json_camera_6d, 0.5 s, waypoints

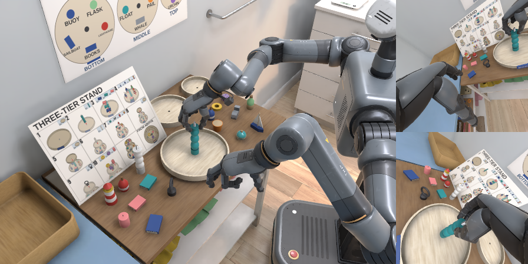R -11 -19 1226, 1 74 67, -100 7 -6, 21, tips 17 27 123, 25 64 125, 6 66 124, -14 43 56. L 95 129 901, 0 73 68, 98 14 -16, 96, tips 17 13 122, 29 -106 123, 6 -107 125, -13 -40 67. Base. Camera 970, 0 -74 -68
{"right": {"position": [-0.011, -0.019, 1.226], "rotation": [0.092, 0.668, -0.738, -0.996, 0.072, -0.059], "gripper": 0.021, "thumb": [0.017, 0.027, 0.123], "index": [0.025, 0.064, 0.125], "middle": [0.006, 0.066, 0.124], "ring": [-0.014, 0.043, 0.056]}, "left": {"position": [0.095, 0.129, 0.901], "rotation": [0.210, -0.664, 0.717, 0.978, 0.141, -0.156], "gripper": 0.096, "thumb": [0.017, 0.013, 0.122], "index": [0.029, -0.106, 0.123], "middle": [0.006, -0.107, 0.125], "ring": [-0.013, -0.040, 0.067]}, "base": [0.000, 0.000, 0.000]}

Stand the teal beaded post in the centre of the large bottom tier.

{"right": {"position": [-0.012, -0.021, 1.230], "rotation": [-0.760, 0.444, -0.475, -0.650, -0.510, 0.563], "gripper": 0.007, "thumb": [0.018, 0.031, 0.123], "index": [0.025, 0.061, 0.124], "middle": [0.006, 0.064, 0.124], "ring": [-0.013, 0.043, 0.056]}, "left": {"position": [0.096, 0.129, 0.901], "rotation": [0.210, -0.664, 0.718, 0.978, 0.141, -0.156], "gripper": 0.096, "thumb": [0.017, 0.013, 0.122], "index": [0.029, -0.106, 0.123], "middle": [0.006, -0.107, 0.125], "ring": [-0.013, -0.040, 0.067]}, "base": [0.000, 0.000, -0.001]}
